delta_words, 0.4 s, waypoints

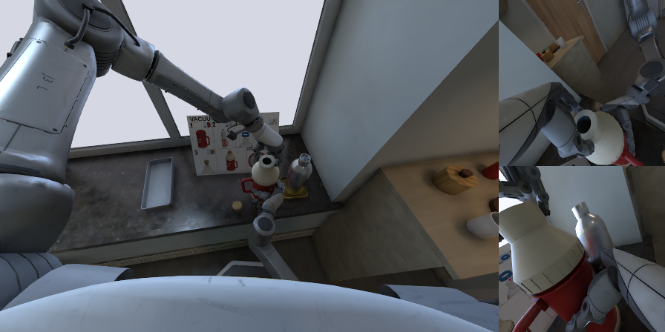R 70 672 384, -35 44 83, 92 0 39, 95, tips 9 -7 133, 25 105 137, 7 103 137, -10 102 133. L 69 512 389, -1 100 0, -95 0 32, 36, tips 12 -12 134, 16 -80 135, 7 -49 68, -11 -47 60. Base. Head 3 54. Camera 771, 0 81 58, 100 0 0

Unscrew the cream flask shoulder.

R away 1 tipaway 0 close 15t488537500i499489502m500484499r500496500 L right 1 up 1 away 2 ccw 47 close 15t501471495i504529492m500500500r500501500 B500500500
